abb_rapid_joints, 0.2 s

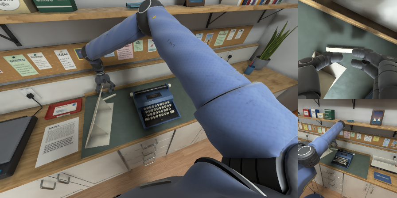R joints 107 1 -128 72 -58 28 -126, 896 77 80, -1 1 -100, 33 -95 -1, 20, tips 0 -22 159, 15 20 160, -15 20 160. Torso joints 665. Base. Head -20 45. Camera 135 -29 682, 66 -24 -71, -34 -94 0
MoveAbsJ [107.2,1.4,-128.1,72.3,-58.0,27.6,-126.0], vmax, fine, tool0;
g_MoveTo 19.7;
Set_thumb [0.0,-22.1,158.8];
Set_index [15.2,19.9,160.1];
Set_middle [-15.2,20.1,160.5];
Set_torso [664.7];
Set_base [0.0,0.0,0.0];
Set_head [-19.9,45.0];

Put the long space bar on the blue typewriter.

MoveAbsJ [106.6,0.7,-127.8,71.3,-58.4,27.3,-130.5], vmax, fine, tool0;
g_MoveTo 19.5;
Set_index [15.2,19.7,160.0];
Set_middle [-15.2,19.9,160.4];
Set_base [0.0,0.1,0.0];
Set_head [-19.9,44.9];
